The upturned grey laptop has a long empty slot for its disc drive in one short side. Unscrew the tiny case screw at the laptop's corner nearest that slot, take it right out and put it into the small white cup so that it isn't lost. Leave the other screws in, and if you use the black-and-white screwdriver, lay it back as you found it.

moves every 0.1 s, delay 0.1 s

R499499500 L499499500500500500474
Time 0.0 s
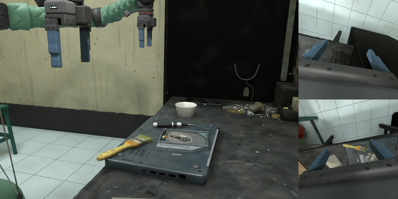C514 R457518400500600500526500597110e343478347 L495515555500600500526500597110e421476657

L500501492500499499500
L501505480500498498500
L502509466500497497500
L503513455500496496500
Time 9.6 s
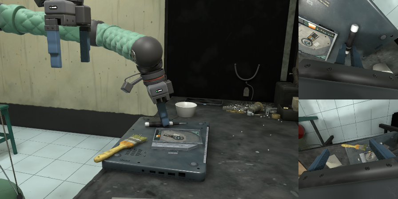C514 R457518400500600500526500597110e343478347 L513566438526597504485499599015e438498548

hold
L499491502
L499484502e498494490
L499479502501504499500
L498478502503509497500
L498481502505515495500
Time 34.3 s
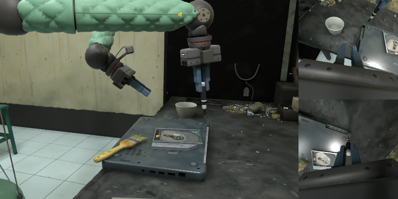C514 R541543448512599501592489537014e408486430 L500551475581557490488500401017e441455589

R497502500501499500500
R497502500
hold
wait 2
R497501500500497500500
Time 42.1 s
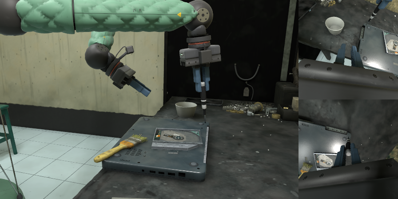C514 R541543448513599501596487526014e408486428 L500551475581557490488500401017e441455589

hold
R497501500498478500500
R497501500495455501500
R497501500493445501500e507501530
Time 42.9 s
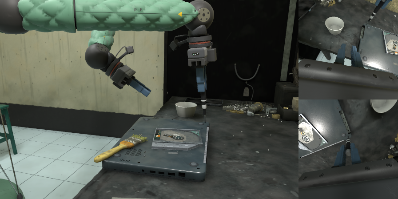C514 R541543448510599500519498598014e408485431 L500551475581557490488500401017e441455589

R497502500493444500500e507504525
R497502500493444500500
R497502499493442500500
R497502500493443500500
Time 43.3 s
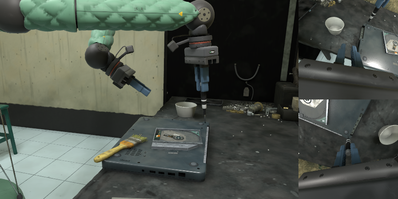C514 R541543448511599498442508581014e408485432 L500551475581557490488500401017e441455589

R497501500493442501500e505502520
R497501500492442501500
R498502500493442501500
R498502500493441501500
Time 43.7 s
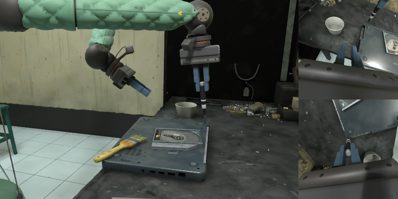C514 R541543448512599497401512511014e408484430 L500551475581557490488500401017e441455589

R498502500493442500500
R497502500493441500500e503504511
R498502500493442500500
R498502500493441501500
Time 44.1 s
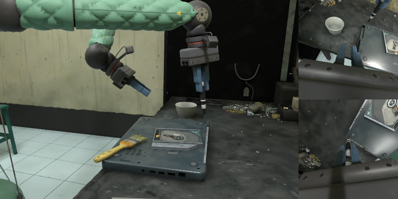C514 R541543448514599497427509433014e407484427 L500551475581557490488500401017e441455589

R498502501493443501500
R498502501493444500500
R498500500495456500500
R498498500498478500500
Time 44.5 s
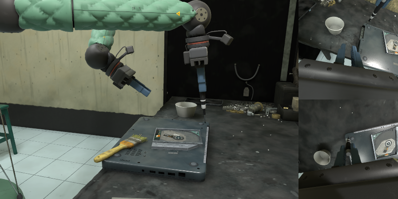C514 R541543448515599498493500400014e407485427 L500551475581557490488500401017e441455589

R498496501
R497495501
R497495500501512499500e506501519
R497496499504533499500e506501521
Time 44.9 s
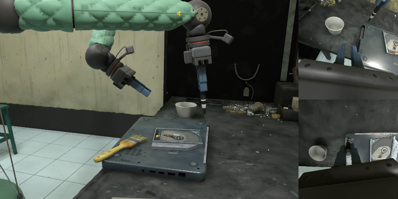C514 R541542448515599498492500400014e407484426 L500551475581557490488500401017e441455589

R497497499506548499500e507504524
R497498500507554500500
R497499500507556500500
R496499500507556499500e509504526
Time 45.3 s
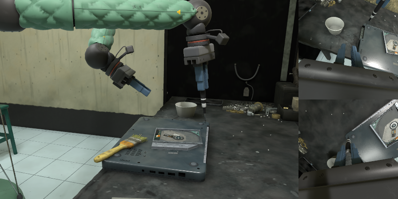C514 R541542448514599497427508432014e407484428 L500551475581557490488500401017e441455589

R496498500507558499500e506503525
R497496500508558499500e507504528
R497498501508558499500e508507530
R497497500507558499500
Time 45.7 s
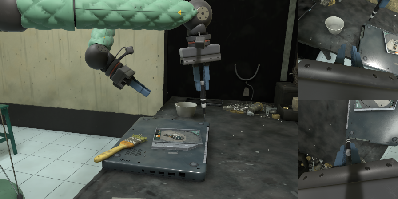C514 R541542448512599497401513510014e408484429 L500551475581557490488500401017e441455589

R496498500507558500500
R496499500508557500500
R496499501508558499500e507505526
R496499500507558499500e505503524
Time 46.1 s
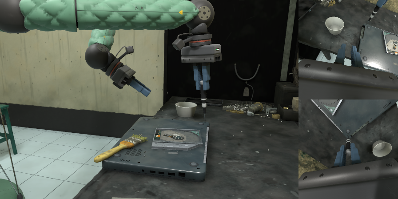C514 R541542448510599498442507581014e408485431 L500551475581557490488500401017e441455589

R496497500507557499500e506504524
R496497500507556499500e507506524
R497499500507555499500e507505525
R497499500507556499500
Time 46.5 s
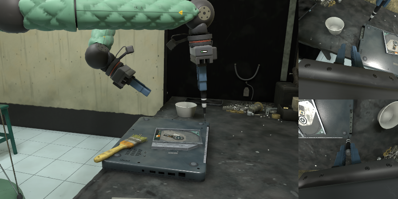C514 R541542448510599500519498598014e408485431 L500551475581557490488500401017e441455589

R497497501508556499500
R497498501508555499500
R497498500507556499500e505503519
R497498500507556499500
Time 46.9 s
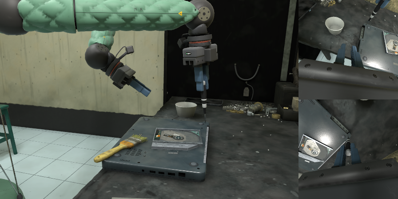C514 R541542448512599501584490554014e408485429 L500551475581557490488500401017e441455589

R497496499507556499500
R497498500508556499500
R498498500507555499500
R498498500507555499500e506502519
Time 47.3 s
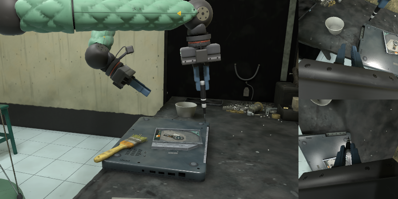C514 R541542448514599501596487475014e407486427 L500551475581557490488500401017e441455589

R498498500507555499500
R498497500507556499500
R497499500506548499500
R497503499503526499500
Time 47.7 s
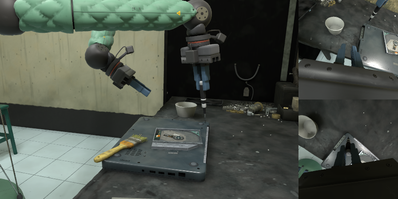C514 R541542448515599500552492415014e407486426 L500551475581557490488500401017e441455589

R497504499500500500500
R497502500497472500500
R497502501494453501500e506502524
R497502500493445501500
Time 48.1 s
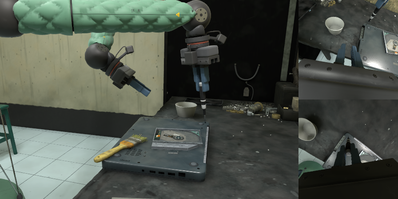C514 R541543448515599500574489434014e407487426 L500551475581557490488500401017e441455589

R497502500493444501500
R497502500493444501500
R497501500493444501500
R497502500493444501500e509501530
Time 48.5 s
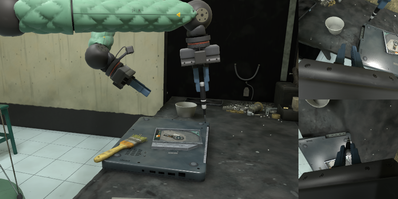C514 R541543448513599502599487509014e407487427 L500551475581557490488500401017e441455589

R497502501493444501500
R496501500493443501500
R496502500493444501500
R496501500493444501500
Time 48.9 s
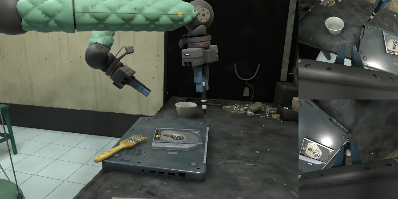C514 R541543448511599501561492579014e408486430 L500551475581557490488500401017e441455589

R496501500493444501500e507502529
R496502500493443501500e508501528
R496502500493443501500
R497502500493444501500
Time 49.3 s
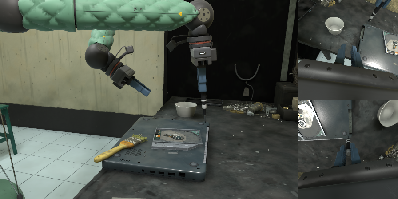C514 R541543448511599499486503599014e408485430 L500551475581557490488500401017e441455589

R497502500493444501500
R497502500493444501500
R497502500492441501500e504504520
R497502500493441501500 Le501505495
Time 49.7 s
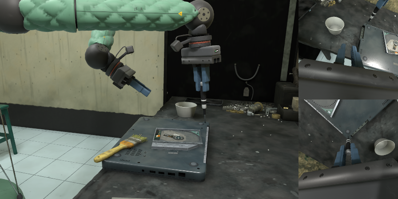C514 R541543448511599497418511556014e408484431 L500551475581557490488500401017e441455589

R497502500493441501500
R497502500494453501500 L500497499500500500500
R497502500497477500500
hold
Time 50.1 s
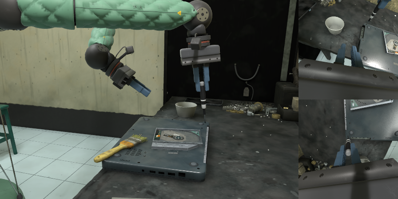C514 R541543448513599496401513497014e408483429 L500551475581558490488500401017e441455589

hold
R497502500500500500500
R497502500499488500500
R497502500496468500500
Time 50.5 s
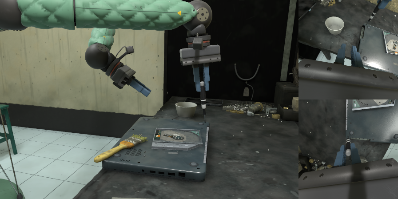C514 R541543448513599496402512484014e408483429 L500551475581558490488500401017e441455588

R498502500494454501500
R498502500494449501500
R498502500493447501500
R498502500493447500500
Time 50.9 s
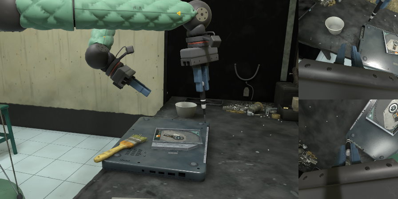C514 R541543448514599497431508428014e407484427 L500551475581558490488500401017e441455589

R498502500493447500500e503506514
R498502500494448500500
R498501500495458500500
R498498500497478500500
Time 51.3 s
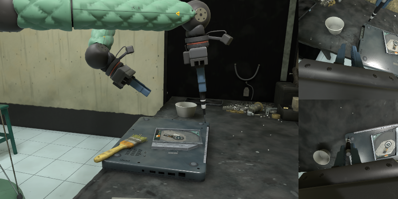C514 R541543448516599499499499400014e407484426 L500551475581558490488500401017e441455589

R498497500499493500500
R498496500
R497495500502512499500
R497496500504534499500
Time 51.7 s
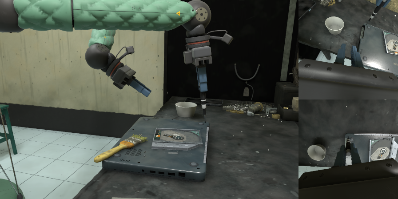C514 R541542448516599499495499400014e407484425 L500551475581558490488500401017e441455589

R497497499506549500500e507503527
R497498500507553500500
R497497500507556499500
R496499501507556499500e508506526
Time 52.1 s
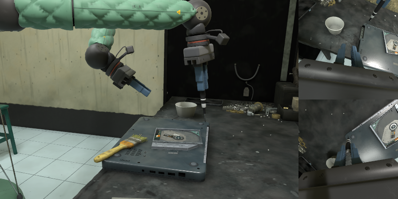C514 R541542448514599497428508431014e407484427 L500551475581558490488500401017e441455589

R497499500508558499500e508505528
R497498500508558499500
R496498500508557500500
R496498501508558500500
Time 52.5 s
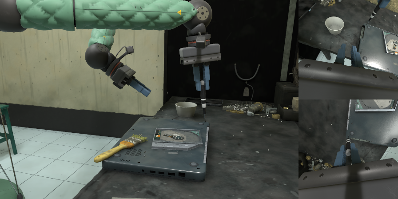C514 R541542448512599497403512519014e408484429 L500551475581558490488500401017e441454588

R496498500507558500500e508504531
R496498500507557499500e509501527
R497496500507559499500e507501528
R496498500508558499500
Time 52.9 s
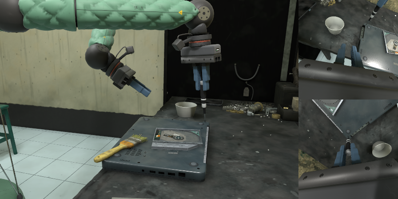C514 R541542448510599498440508580014e408483430 L500551475581557490488500401017e441454588

R496499501508557499500
R497497500508556499500
R497499500507555500500
R497499500507555500500e505504524
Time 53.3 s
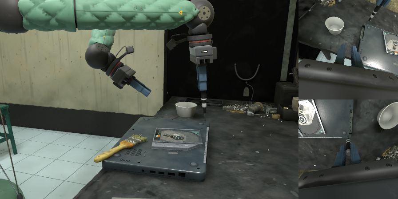C514 R541542448510599500517498599014e408485430 L500551475581558490488500401017e441455589

R497498501507556499500
R497496500507555499500
R497498500508555499500
R497499500508556499500e505505516
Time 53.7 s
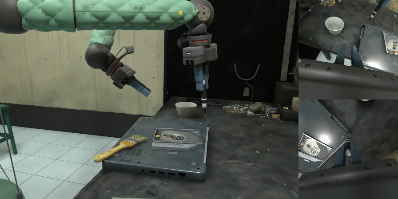C514 R541542448512599502583489555014e408486428 L500551475581558490488500401017e441455589

R498498500507555499500
R498496500507554499500
R497498500507555499500
R498498500507555499500e504504517
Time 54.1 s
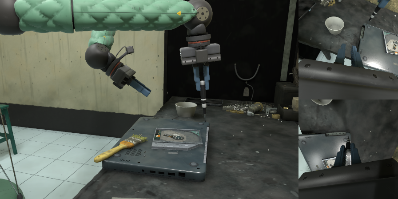C514 R541542448515599501594487468014e407486426 L500551475581558490488500401017e441455589

R498498500507556499500
R498497499508556499500
R498499499507548499500
R498502499504527500500
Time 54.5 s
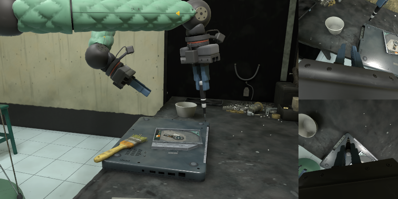C514 R541542448516599500554492416014e406487425 L500551475581558490488500401017e441455589

R497504500500500500500e507502521
R497502500496471500500
R497501500494453501500
R497501501493446501500
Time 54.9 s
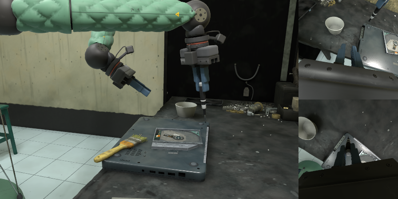C514 R541543448516599501575489435014e407486425 L500551475581558490488500401017e441455589

R497501501493446501500
R497501500493446501500
R497501500493445501500e508501529
R496501500495457500500
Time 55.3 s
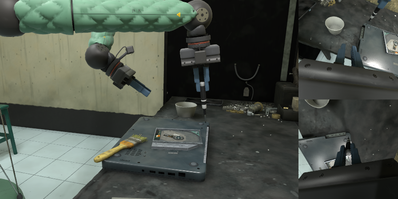C514 R541543448514599502599486508014e407486427 L500551475581558490488500401017e441455589

R497501500497478500500
hold
R497501501
hold
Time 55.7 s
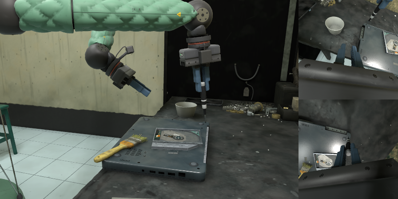C514 R541543448513599502596486526014e407486427 L500551475581558490488500401017e441455589

hold
R497501500497477501500
R497501500494455501500
R496501500492446501500
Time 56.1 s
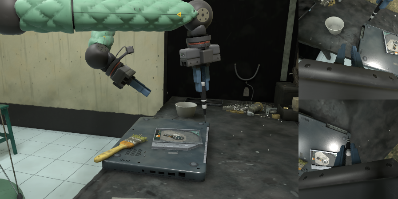C514 R541543448512599502583489554014e408486428 L500551475581558490488500401017e441455589

R496501500492444501500
R496501499492444501500e507501528
R497502499492444501500e507500529
R497502499492444501500
